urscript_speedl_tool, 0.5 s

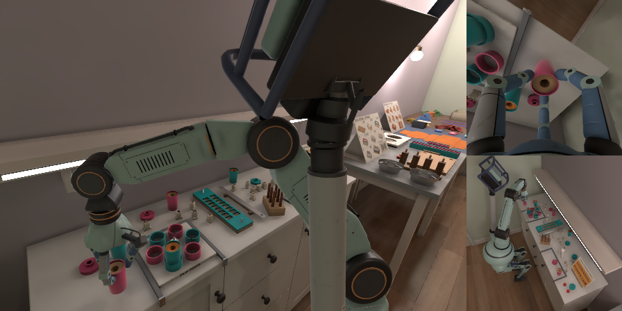R -258 476 415, -1 100 0, -78 -1 -63, 40, tips 0 -27 146, 25 14 146, -24 14 146. Base. Camera 573, 2 38 93, 100 -5 0

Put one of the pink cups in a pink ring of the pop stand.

speedl(in_tool([-0.071, -0.149, -0.076, 0.00, 0.00, 0.00]), a=5)
rq_move(211)
set_thumb([0.000, 0.000, 0.000])
set_index([0.000, 0.000, 0.000])
set_middle([0.000, 0.000, 0.000])
set_base([0.000, 0.000, 0.000])
